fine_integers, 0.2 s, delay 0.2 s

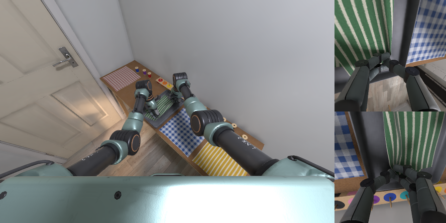R 657 -61 37, 11 5 -99, 69 72 11, 0, tips 0 2 144, 12 14 143, -12 9 148. L 520 72 37, -29 -25 -93, -63 -67 38, 0, tips 0 -7 141, 12 -8 146, -12 -9 144. Base. Head 0 56. Camera 126 0 694, 56 0 -83, 0 -100 0
65706,-6053,3655,11419,28342,1334,0,0,240,14351,1152,1434,14332,-1151,893,14795,51983,7178,3718,25854,-10377,-2554,0,0,-660,14111,1152,-842,14620,-1152,-873,14365,0,0,0,-13,9786

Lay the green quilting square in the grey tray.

65037,-6679,3141,11492,28540,908,0,0,2128,13099,1152,730,14083,-1151,-1428,13614,51300,6522,3200,25591,-10273,-2693,0,0,-1980,13149,1151,851,13781,-1151,39,13943,5,-3,0,-18,9786
